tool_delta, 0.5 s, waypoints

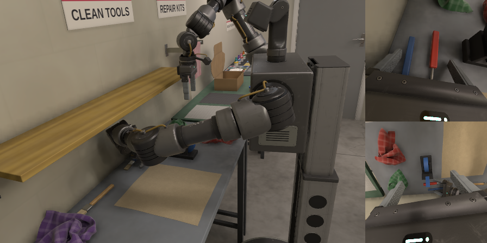R 7 324 1098, 0 100 0, -25 0 -97, 110. L -217 616 1131, 29 64 71, 93 0 -37, 110. Base. Camera 637, -3 38 92, 100 8 0

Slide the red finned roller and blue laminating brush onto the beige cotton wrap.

R500500500 L496499503500500500500
